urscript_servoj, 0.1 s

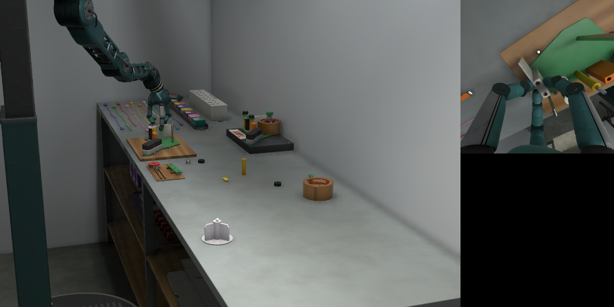R joints -55 45 38 -22 -54 -148, 439 439 862, -2 -10 -99, -87 -49 7, 12, tips 0 -11 151, 17 10 154, -10 6 151. Torso joints 740. Base. Camera -117 -2298 1526, 29 92 -27, 95 -30 0
servoj([-0.9559, 0.7937, 0.6661, -0.3904, -0.9385, -2.5835])
rq_move(235)
set_thumb([0.000, -0.011, 0.151])
set_index([0.017, 0.010, 0.154])
set_middle([-0.010, 0.006, 0.151])
set_torso([0.740])
set_base([0.000, 0.000, 0.0000])

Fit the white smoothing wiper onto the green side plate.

servoj([-0.9559, 0.7925, 0.6679, -0.3905, -0.9393, -2.5837])
rq_move(223)
set_thumb([0.000, -0.021, 0.152])
set_index([0.017, 0.010, 0.152])
set_middle([-0.017, 0.010, 0.152])
